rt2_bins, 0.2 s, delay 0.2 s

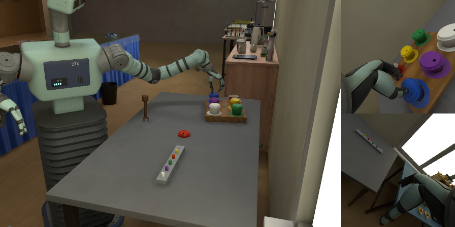R 510 -241 213, 0 1 -100, 82 57 0, 81, tips 13 -10 103, 18 89 104, 3 90 105. L 138 779 107, -1 0 -100, -70 -71 0, 26, tips 11 -22 104, 20 -60 106, 6 -60 105. Base. Camera 1475 -204 575, -83 43 -35, 46 89 0

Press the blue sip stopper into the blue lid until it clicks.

0 128 128 128 128 128 128 0 128 128 128 128 128 128 128 128 128 128 128 128 128 128 128 155 129 129 128 128 128 128 128 128 128 128 128 128
